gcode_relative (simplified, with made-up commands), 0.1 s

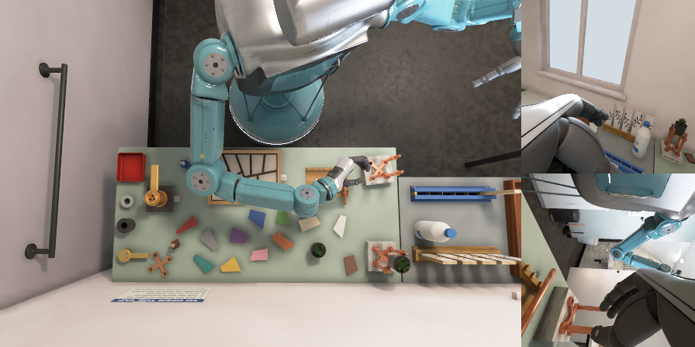R 497 55 112, 36 71 -61, -75 61 26, 23, tips 15 28 124, 21 66 126, 4 66 125. L 440 375 307, 38 -69 -62, -91 -41 -11, 96, tips 15 12 123, 21 -106 124, 4 -106 125. Base. Camera 496 -254 1111, -10 3 -99, 35 94 -1

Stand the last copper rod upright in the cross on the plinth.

T1 G91 G1 X0.6 Y-4.3 Z-1.0 A-0.5 B3.6 C-1.8 S23.5
